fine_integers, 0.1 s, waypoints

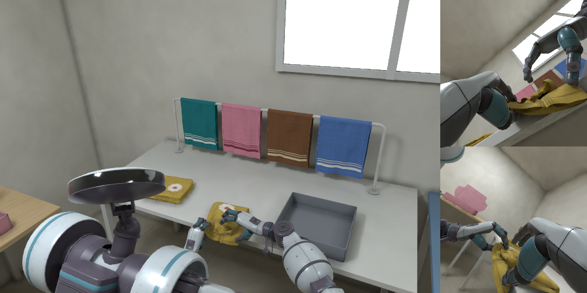R 654 -91 844, 11 71 -70, 10 69 72, 81, tips 21 8 155, 30 108 156, 6 111 156. L 655 31 820, 97 9 -21, -21 -2 -98, 1, tips 22 -45 152, 31 -68 154, 6 -66 153. Base. Camera -375 -598 1816, 79 42 -44, 45 -89 -4
65372,-9083,84357,2160,28288,11959,8099,2070,823,15466,2991,10794,15638,568,11131,15567,65454,3110,82034,-14079,12884,-10398,137,2246,-4528,15173,3061,-6792,15365,642,-6617,15269,0,0,0

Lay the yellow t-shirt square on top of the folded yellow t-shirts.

65321,-9160,84389,2060,28322,11851,9555,2095,55,15332,3006,11578,15500,548,11613,15440,65391,3177,81989,-14079,12887,-10395,0,2457,-6720,14385,2884,-5230,14788,645,-5992,15085,-14,1,0
